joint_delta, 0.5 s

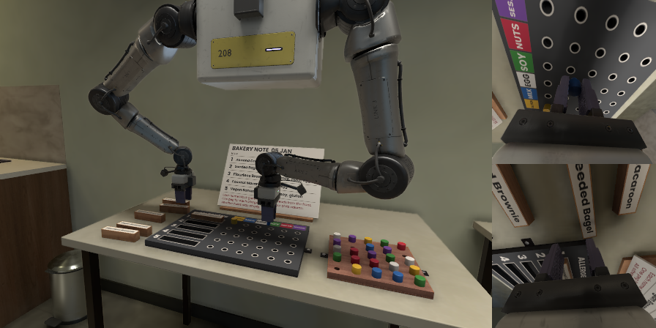R joints -13 65 -108 109 -37 -54 28, -163 -363 58, 0 0 -100, -100 -8 0, 39. L joints 0 18 -110 109 -6 -93 21, -81 15 68, 0 1 -100, 100 3 0, 20. Torso joints 633. Camera 698 223 372, -92 -34 -16, -35 94 2

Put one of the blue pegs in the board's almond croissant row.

R479530508426420571579500 L433361506337484511505481
